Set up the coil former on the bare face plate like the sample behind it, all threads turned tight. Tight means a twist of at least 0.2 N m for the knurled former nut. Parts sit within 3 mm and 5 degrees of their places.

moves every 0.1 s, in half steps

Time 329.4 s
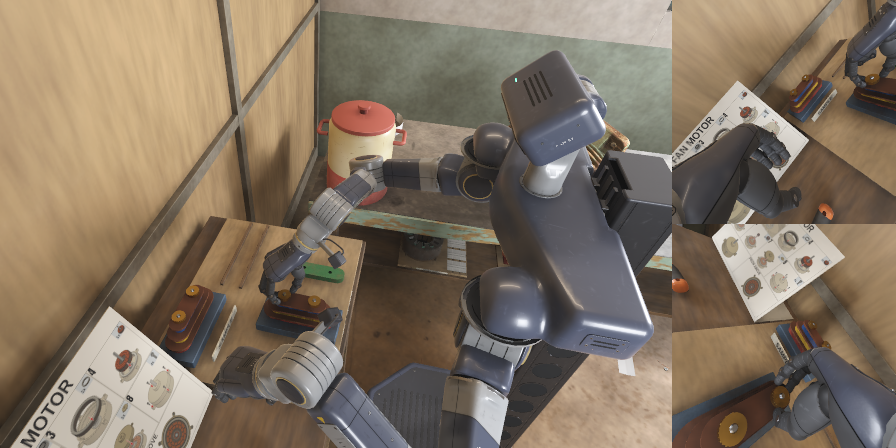C543 R478698404500600500408500460026t509526623i526568625m505566625r490543556l478542551e527673485 L473673336501600501586500448040t515481624i521426626m504426626r488425622l473424610e540670282

R500498502498458500500t505496501m502507500r500499505l500499504
R502500502498452500500t503499501m501502500r500499503l500499503
R502500502500448500500t502501500i499500500r500501505l500501504
R502498502500448500500t501501500m500499500l501499504e503494510
R502498502500448500500l501499504
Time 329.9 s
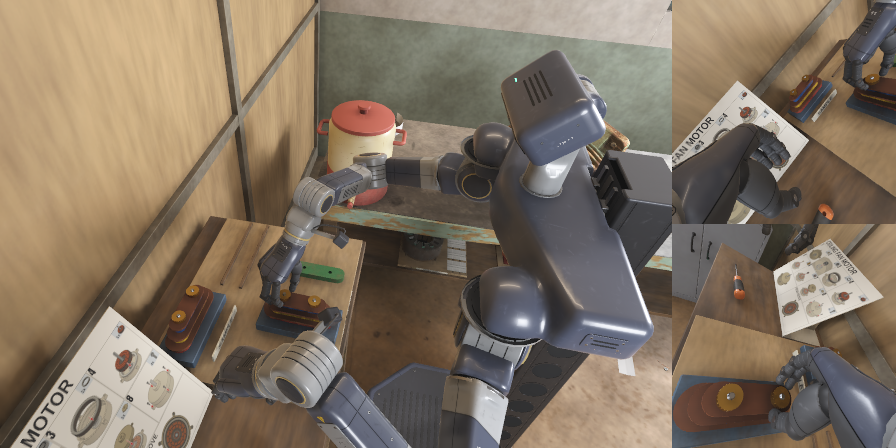C543 R478698404500600500439501421033t514523624i524570625m506571625r490541564l478539558e529673489 L473673336501600500586500448040t515481624i521426626m504426626r488425622l473424610e540670282

R502498502500454500500r500500502
R502498502498466500500
R502500502498478500500r500499501
R502500502r500499501
hold
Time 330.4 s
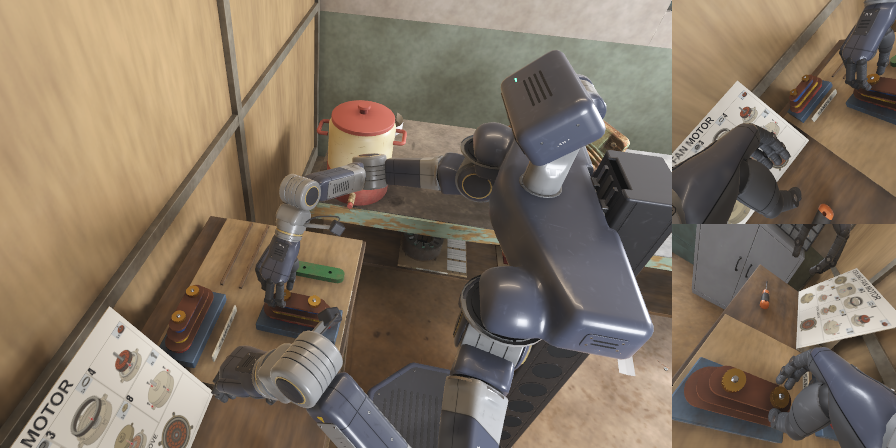C543 R477698404501600500459500409033t514523624i524570625m506571625r490540566l479539559e529673488 L473673336501600500586500448040t515481624i521426626m504426626r488425622l473424610e540670282

hold
Rt501505500i500495500m500495500
hold
Ri500495500m500495500
Rt500501500i500495500m500495500
Rt500499500i500495500m500495500
